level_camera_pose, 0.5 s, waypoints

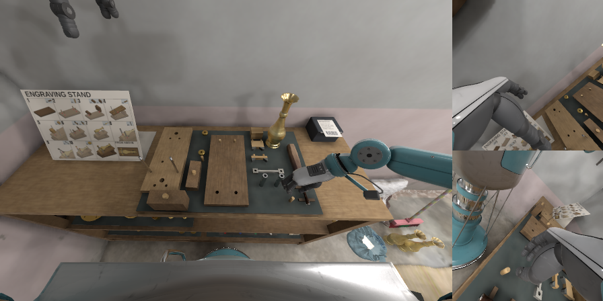R 233 480 206, 0 100 1, -100 0 5, 23, tips 15 28 124, 23 66 125, 6 66 125. L -217 60 321, 0 100 0, 0 0 -100, 96, tips 15 12 123, 21 -106 124, 4 -106 125. Base. Head 0 52. Camera 580, 0 79 61, 100 0 0
R558620302500600501400500505023t500500500i500500500m500500500 L446515330500600500500500400096t500500500i500500500m500500500 B500500500 E500500

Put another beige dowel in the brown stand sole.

R560634300500600500400500501023t500499500i500501499
